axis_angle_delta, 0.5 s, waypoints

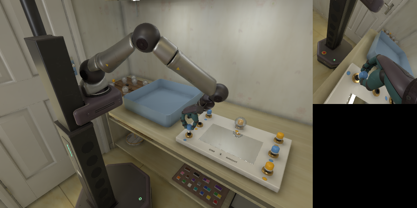R 281 -413 92, 0 0 -100, -5 100 0, 17, tips 15 30 124, 24 61 125, 6 63 125, -10 43 56, -22 42 51. Base. Camera -306 -753 606, 63 60 -49, 66 -75 -5

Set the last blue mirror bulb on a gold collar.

position: -0.1 -0.2 -1.0; gripper: 0.3; thumb: 0.0 1.9 -0.6; index: -0.2 -1.0 -0.3; middle: 0.0 -1.0 -0.4; ring: 0.0 0.0 0.0; little: 0.1 -0.1 0.1
base: 0.0 0.0 0.0
